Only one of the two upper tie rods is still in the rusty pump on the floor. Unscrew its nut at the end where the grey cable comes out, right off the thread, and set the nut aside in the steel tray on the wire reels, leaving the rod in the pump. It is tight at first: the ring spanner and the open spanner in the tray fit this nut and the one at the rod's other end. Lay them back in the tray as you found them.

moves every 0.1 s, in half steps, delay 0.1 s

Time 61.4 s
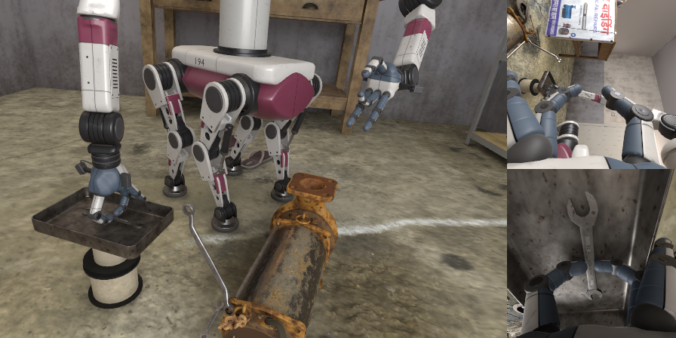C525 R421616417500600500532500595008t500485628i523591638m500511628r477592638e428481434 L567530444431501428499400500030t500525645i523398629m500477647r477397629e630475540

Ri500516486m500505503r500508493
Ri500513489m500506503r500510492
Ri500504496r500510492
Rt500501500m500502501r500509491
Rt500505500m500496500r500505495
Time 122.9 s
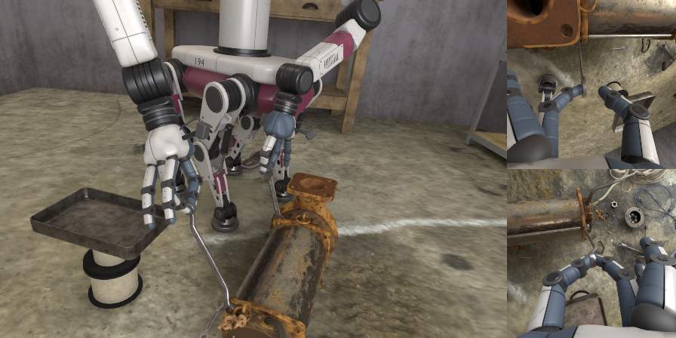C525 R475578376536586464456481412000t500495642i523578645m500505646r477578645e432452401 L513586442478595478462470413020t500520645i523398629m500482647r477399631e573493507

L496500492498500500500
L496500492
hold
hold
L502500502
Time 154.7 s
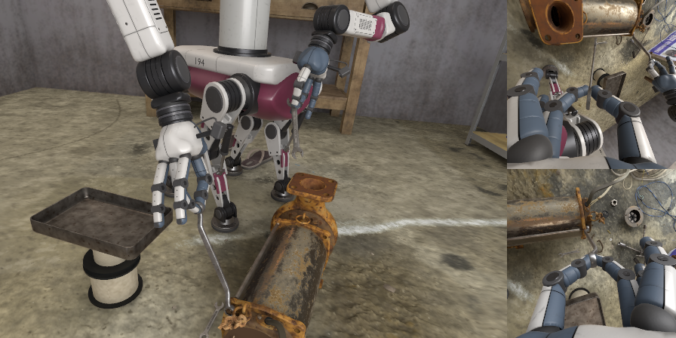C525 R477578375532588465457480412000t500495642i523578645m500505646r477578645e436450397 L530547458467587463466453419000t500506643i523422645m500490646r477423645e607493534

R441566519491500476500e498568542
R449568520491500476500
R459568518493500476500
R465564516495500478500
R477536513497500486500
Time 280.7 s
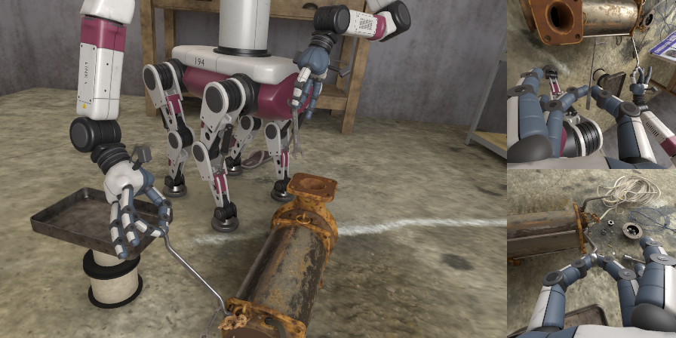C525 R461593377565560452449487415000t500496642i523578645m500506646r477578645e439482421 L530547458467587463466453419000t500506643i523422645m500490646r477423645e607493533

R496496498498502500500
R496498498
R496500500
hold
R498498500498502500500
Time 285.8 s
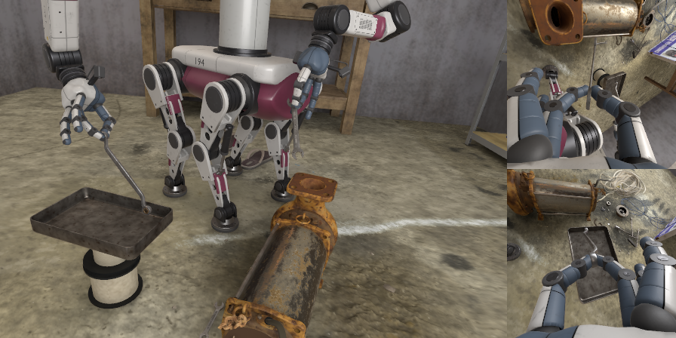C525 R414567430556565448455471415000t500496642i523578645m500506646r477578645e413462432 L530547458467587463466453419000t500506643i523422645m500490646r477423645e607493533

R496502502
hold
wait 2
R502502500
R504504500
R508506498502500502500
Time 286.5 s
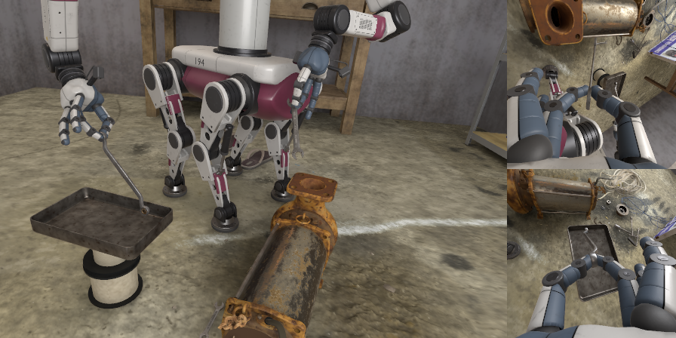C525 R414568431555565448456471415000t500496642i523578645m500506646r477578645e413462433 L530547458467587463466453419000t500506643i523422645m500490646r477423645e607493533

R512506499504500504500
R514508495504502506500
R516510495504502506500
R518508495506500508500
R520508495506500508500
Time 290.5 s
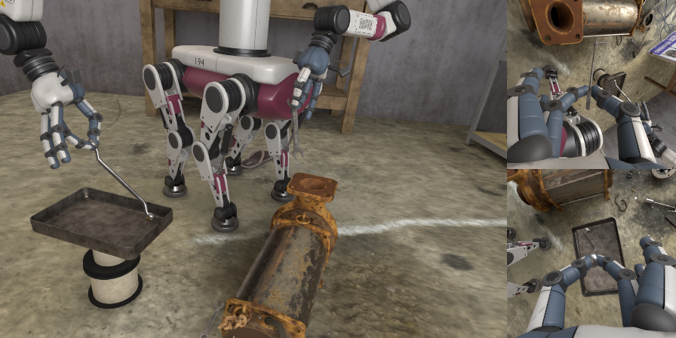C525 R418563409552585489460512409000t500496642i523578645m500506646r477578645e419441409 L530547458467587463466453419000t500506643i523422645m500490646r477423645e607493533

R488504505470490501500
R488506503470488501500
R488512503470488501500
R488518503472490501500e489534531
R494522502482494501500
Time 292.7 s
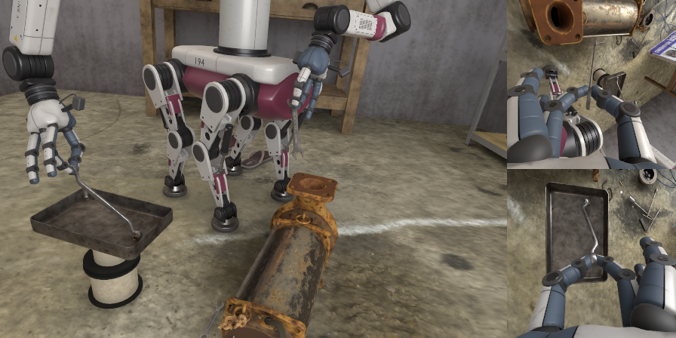C525 R403582412538588471479477405000t500495642i523578645m500506646r477578645e418460422 L530547458467587463466453419000t500506643i523422645m500490646r477423645e607493533

R470558499503498528500
R476558501503498528500e513536523
R482556503503500526500
R486552503503500524500
R490550500503500522500
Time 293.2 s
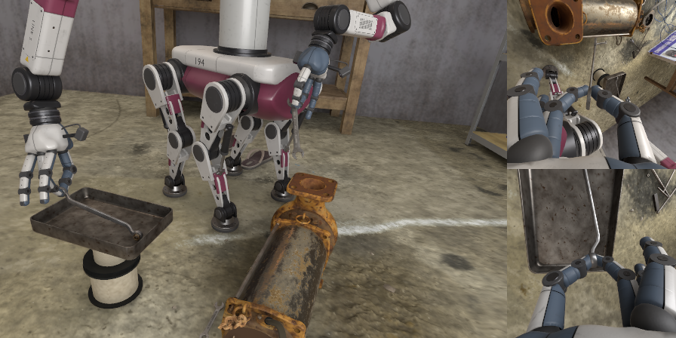C525 R395596412518595474485476404000t500495642i523578645m500506646r477578645e421470428 L530547458467587463466453419000t500506643i523422645m500490646r477423645e607493533

R492544500503500520500
R494540500501500518500
R496534500501500516500
R498528500501500514500
R498520500502500510500
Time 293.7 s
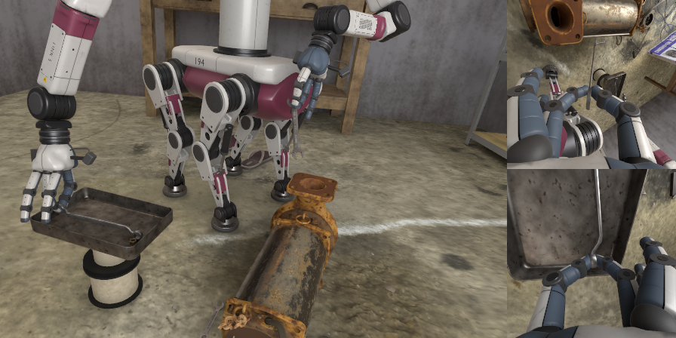C525 R393608412502597476489476404000t500495642i523578645m500506646r477578645e429482434 L530547458467587463466453419000t500506643i523422645m500490646r477423645e607493533

R500514498500500508500
R500508500
hold
hold
hold
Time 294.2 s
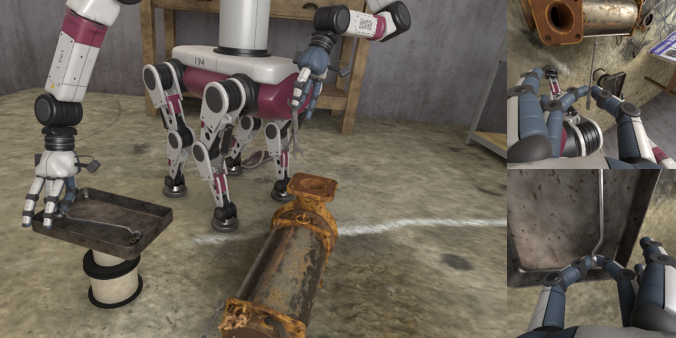C525 R393610412499597475490475404000t500495642i523578645m500506646r477578645e430483435 L530547458467587463466453419000t500506643i523422645m500490646r477423645e607493533

R498502498t500513493m500476486
Rt500499500m500499500
Rt500498500m500501500
R500502500t500497500m500503500
Rt500498499m500504500
Rt500492501i500507497m500509500r500507497
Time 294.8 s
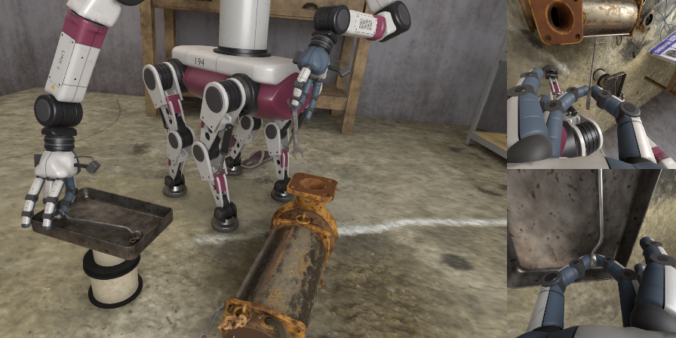C525 R393610412498597475490475404000t500492643i523578645m500508646r477578645e431484436 L530547458467587463466453419000t500506643i523422645m500490646r477423645e607493533

Rt500486502i500514492m500511500r500515491
Rt500485502i500516490m500508500r500516491
Rt500493501i500513491r500513491
Rt500498501i500510493r500511492
Ri500507495r500508494
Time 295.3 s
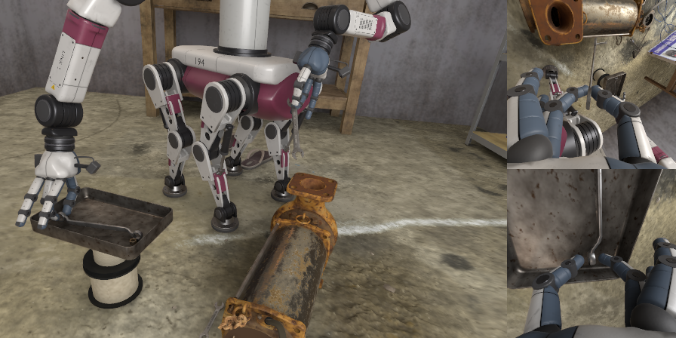C525 R393610412498597475490475404023t500478644i523595635m500519646r477595635e431484436 L530547458467587463466453419000t500506643i523422645m500490646r477423645e607493533

Ri500505496
Ri500504497r500502498
hold
hold
R504484500r500503497
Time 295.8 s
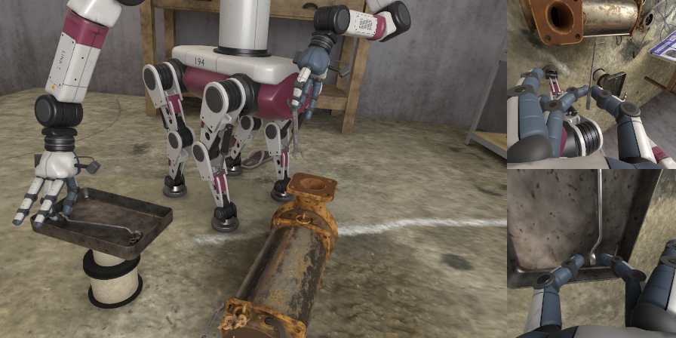C525 R393610412498597475490475404022t500479645i523603629m500519646r477600631e431484436 L530547458467587463466453419000t500506643i523422645m500490646r477423645e607493533

R512472499498500500500
R527470489488500501500
R539480484476500501500e468466501
R541488480470500503500
R539492480468498504500
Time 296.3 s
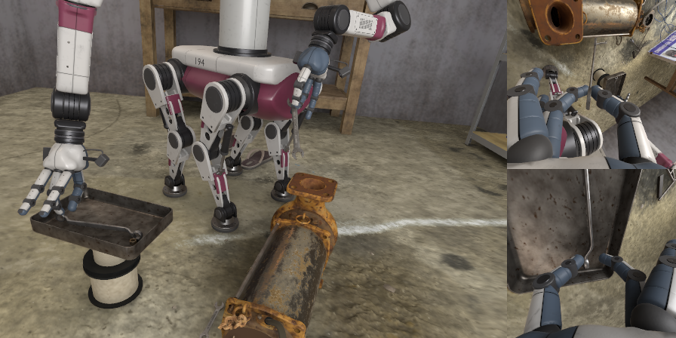C525 R399605409497593464490464407022t500479645i523602629m500519646r477600631e423474431 L530547458467587463466453419000t500506643i523422645m500490646r477423645e607493533

R535494482470498505500
R529498483474500503500
R517506487484500501500
R507512488
R500512490
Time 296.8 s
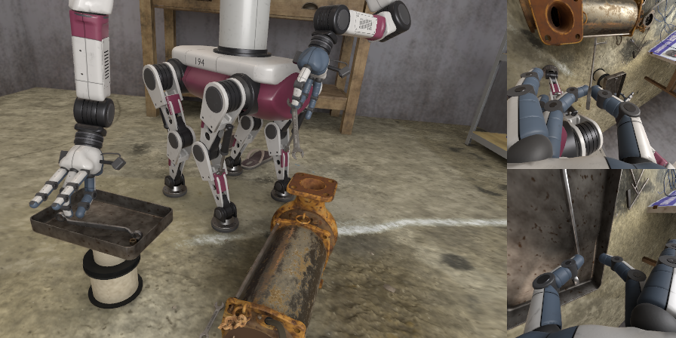C525 R406605404495584446492445417022t500479645i523602629m500519646r477600631e425478435 L530547458467587463466453419000t500506643i523422645m500490646r477423645e607493533

R498508490
R498506490
R500506490
R501504488
R499500488
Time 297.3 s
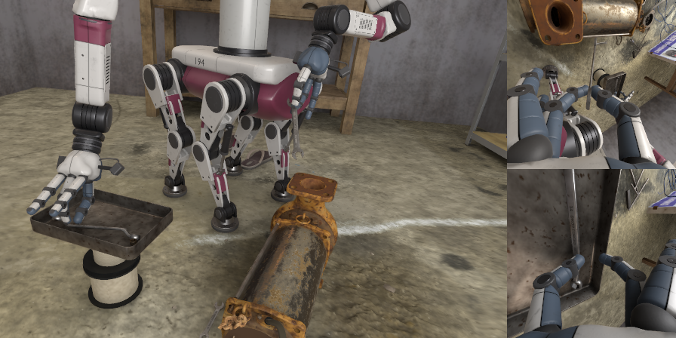C525 R406607402495584446492445417022t500480645i523602629m500519646r477600631e426480435 L530547458467587463466453419000t500506643i523422645m500490646r477423645e607493533

R496496490
R498492492
R502476496506502498500
R508460500512504499500
R514464499522506497500e470434453
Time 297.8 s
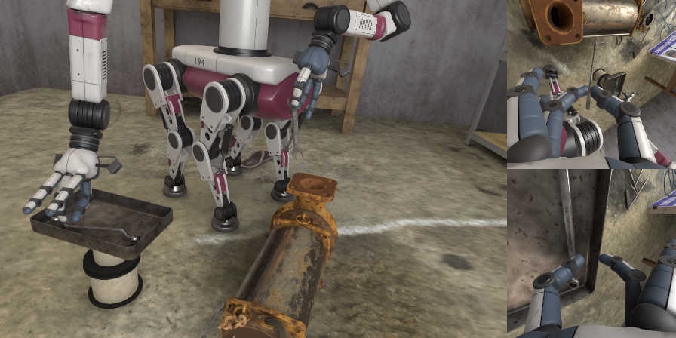C525 R406603400495585448491448415022t500479645i523602629m500519646r477600631e425477432 L530547458467587463466453419000t500506643i523422645m500490646r477423645e607493533

R522478501530508493500
R526488501534510494500
R526490501536510494500
R524492501536510494500
R524492499536510494500
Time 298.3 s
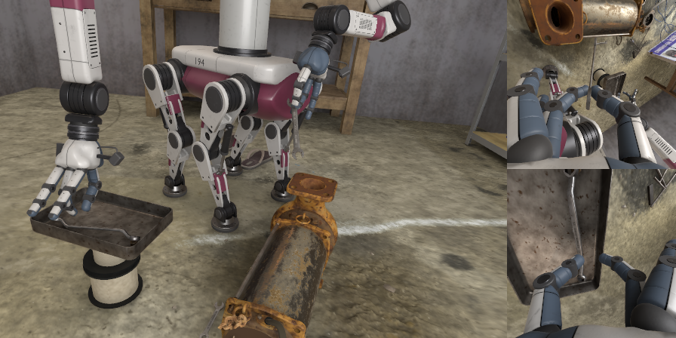C525 R412598401496596474481474405022t500479645i523602629m500519646r477600631e421464420 L530547458467587463466453419000t500506643i523422645m500490646r477423645e607493533

R526492499536510494500
R524492499534510494500
R514494501522506495500
hold
hold
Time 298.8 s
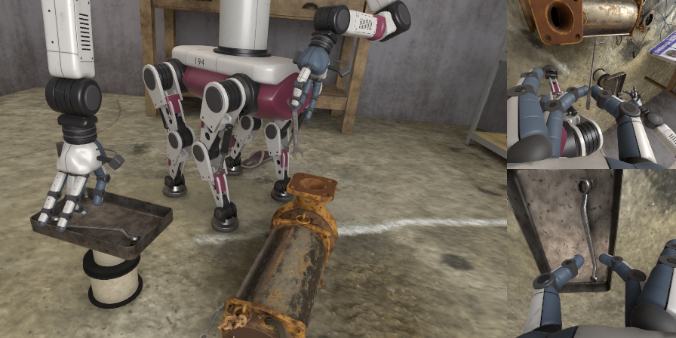C525 R417597401500600500474500404022t500479645i523602629m500519646r477600631e424460414 L530547458467587463466453419000t500506643i523422645m500490646r477423645e607493533

R500500500
hold
R514504499
R536510498
R558514497
R572518495
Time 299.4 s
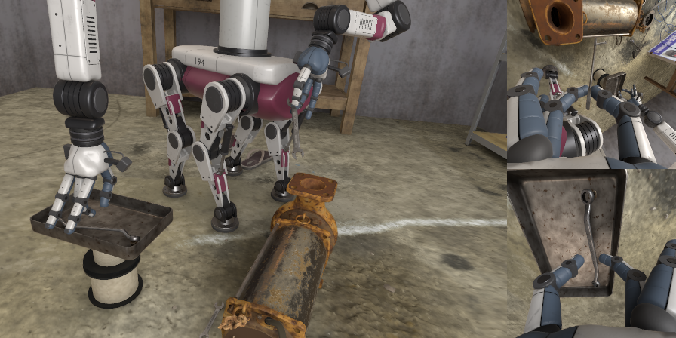C525 R424599401500600500474500403022t500479645i523602629m500519646r477600631e429461410 L530547458467587463466453419000t500506643i523422645m500490646r477423645e607493533

R578520494
R572518493
R560514495
R544510496
R526508497
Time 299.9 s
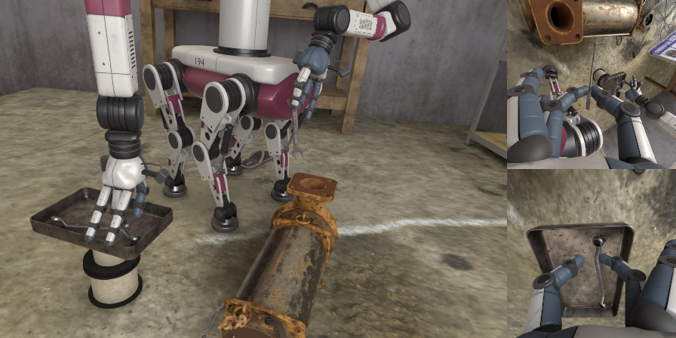C525 R440602400500600500474500404022t500479645i523602629m500519646r477600631e443464401 L530547458467587463466453419000t500506643i523422645m500490646r477423645e607493533

hold
R502500500
hold
hold
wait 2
R497512488
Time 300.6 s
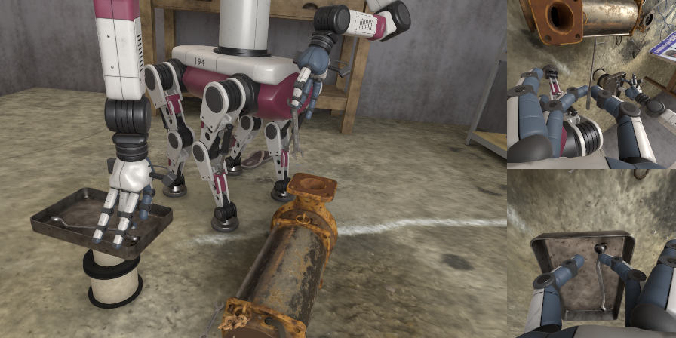C525 R443603399500600500474500403022t500479645i523602629m500519646r477600631e447465400 L530547458467587463466453419000t500506643i523422645m500490646r477423645e607493533

R495522478
R495524482
R497518488
R496510496
R498504500
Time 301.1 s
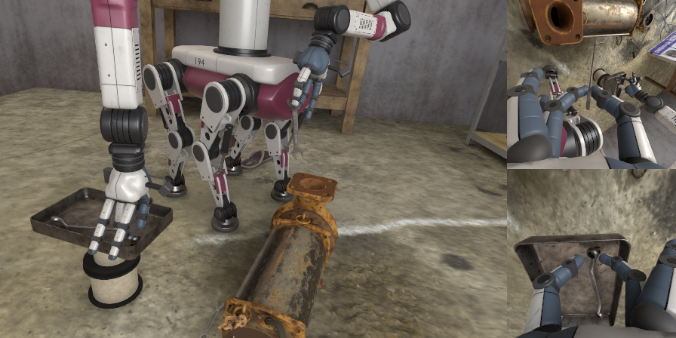C525 R442607396500600500474500403022t500479645i523602629m500519646r477600631e446470404 L530547458467587463466453419000t500506643i523422645m500490646r477423645e607493533

hold
hold
hold
R502502504
R504506506
R504506510
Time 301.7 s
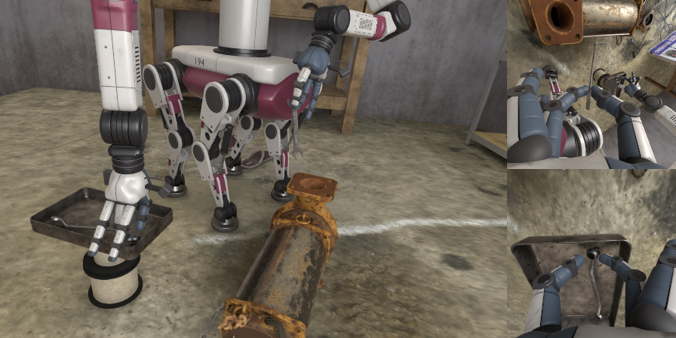C525 R442608396500600500474500403022t500479645i523602629m500519646r477600631e445471405 L530547458467587463466453419000t500506643i523422645m500490646r477423645e607493533

R504504510
R504504510
R504504510
R504504510
R504502510
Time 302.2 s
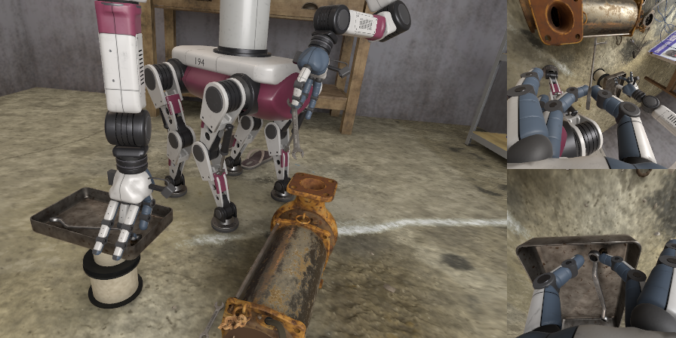C525 R442609399500600500474500403022t500479645i523602629m500519646r477600631e446472405 L530547458467587463466453419000t500506643i523422645m500490646r477423645e607493533

R504502510
R504502510
R503502512
R503500512
R503500512
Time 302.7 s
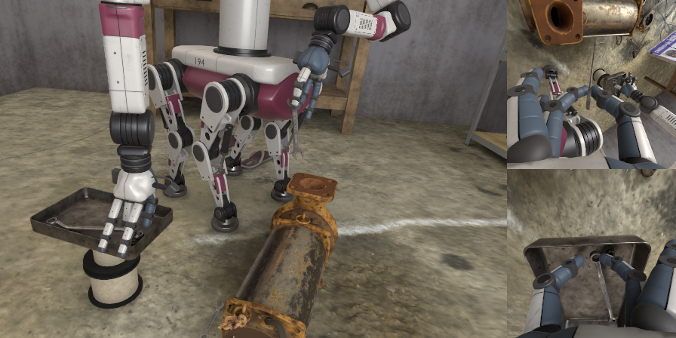C525 R443610402500600500474500403022t500479645i523602629m500519646r477600631e447472405 L530547458467587463466453419000t500506643i523422645m500490646r477423645e607493533

R504500510
hold
hold
hold
hold
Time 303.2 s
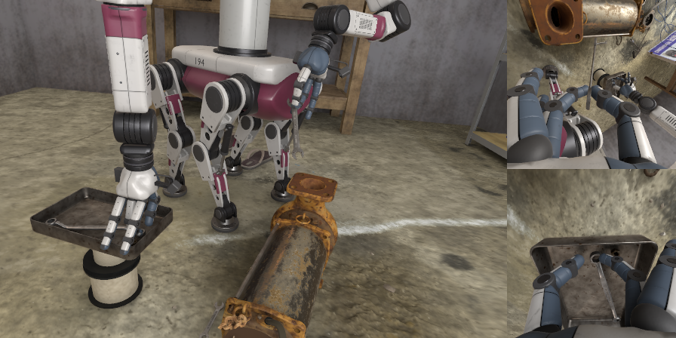C525 R444610403500600500474500403022t500479645i523602629m500519646r477600631e448472404 L530547458467587463466453419000t500506643i523422645m500490646r477423645e607493533

R496500494
R495500488
R495504488
R497508488
R496508490
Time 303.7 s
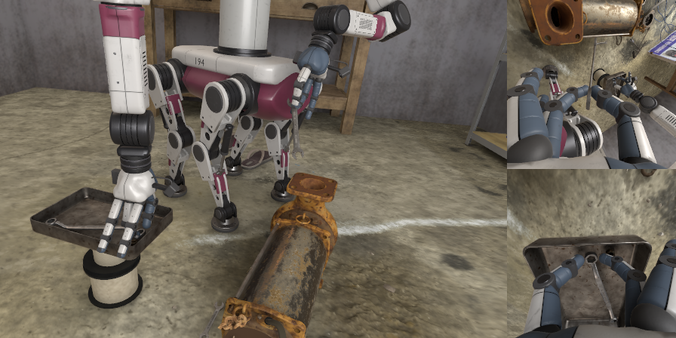C525 R443610401500600500474500403022t500479645i523602629m500519646r477600631e447473405 L530547458467587463466453419000t500506643i523422645m500490646r477423645e607493533

R497504488
R495502488
R495502484
R495500484
R495500486
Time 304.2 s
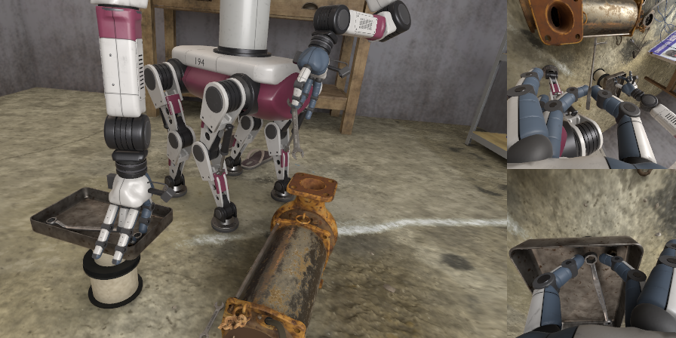C525 R442611398500600500474500403022t500479645i523602629m500519646r477600631e446474407 L530547458467587463466453419000t500506643i523422645m500490646r477423645e607493533

R497500488
R496500492
R498498496
R500492498
R502480500
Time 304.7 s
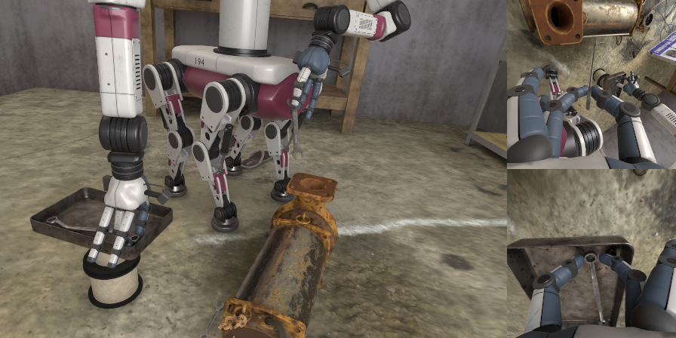C525 R441611395500600500474500403022t500479645i523602629m500519646r477600631e445475408 L530547458467587463466453419000t500506643i523422645m500490646r477423645e607493533

R502466502
R504448502
R500438504
R498456504
hold
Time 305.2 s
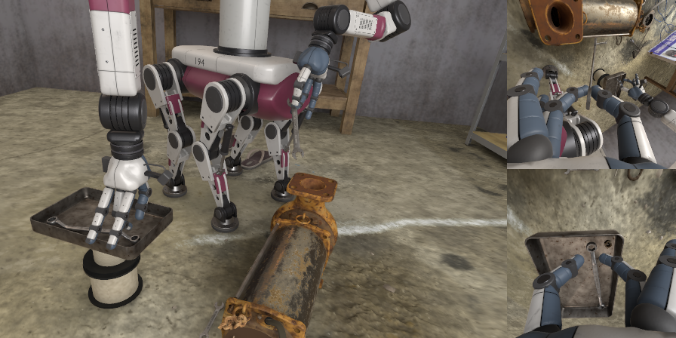C525 R441599396500600499474499404022t500479645i523602629m500519646r477600631e446461398 L530547458467587463466453419000t500506643i523422645m500490646r477423645e607493533

R500498500
hold
hold
Rt500497501m500502501
Rt500484505m500515505
Rt500467505m500535504
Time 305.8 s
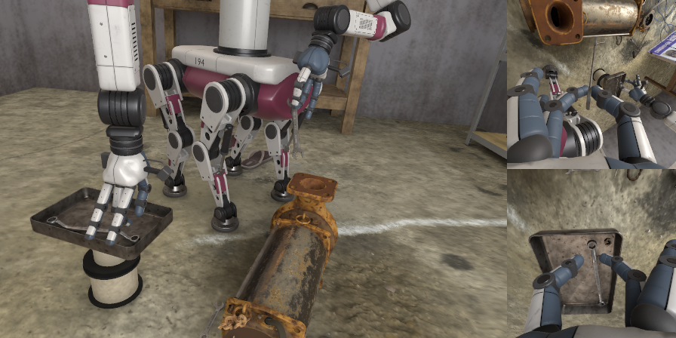C525 R441599396500600500474500403025t500478645i523602629m500521647r477600631e446461397 L530547458467587463466453419000t500506643i523422645m500490646r477423645e607493533

Rt500453500m500546500
Rt500458496m500539496
hold
Rm500510497
hold
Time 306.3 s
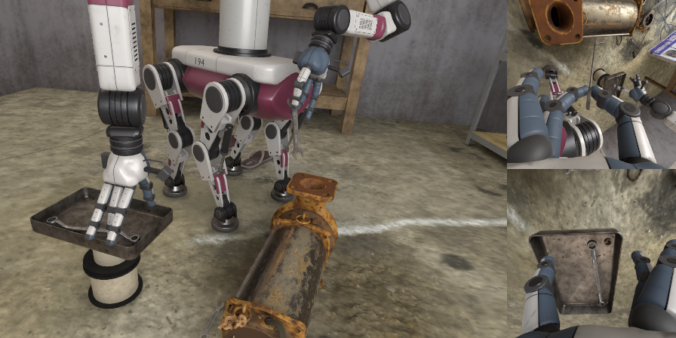C525 R441599396500600500474500403126t500427646i523602629m500573647r477600631e446461397 L530547458467587463466453419000t500506643i523422645m500490646r477423645e607493533

hold
R522484505502494498500t500507499m500492499r500502498 L512494497496504504500
R546464508502486496500t500511499m500488499 L524488493492510508500e529486515
R566448511502480494500t500510499m500489499 L532484492489514512500
R573440513502476492500t500508499m500489500 L532482494489516516500
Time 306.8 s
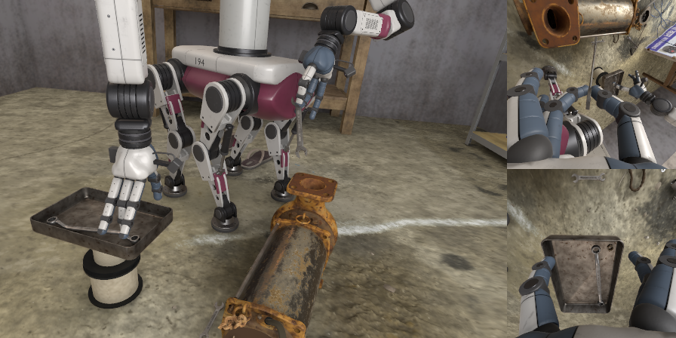C525 R450592398503600501482501402109t500435646i523602629m500562647r477600632e451455392 L534545457461584461463448423000t500506643i523422645m500490646r477423645e612490535

R581434516502472490500t500507499m500488500 L536480492487516515500
R585432518502472490500t500507499m500488500 L539482490487516515500
R587432516504472492500t500507500m500488500 L539482490487516515500
R587432516504470492500t500507500m500488494 L539480490487516515500
R587430516504470490500t500508500m500488489 L536480492487518513500
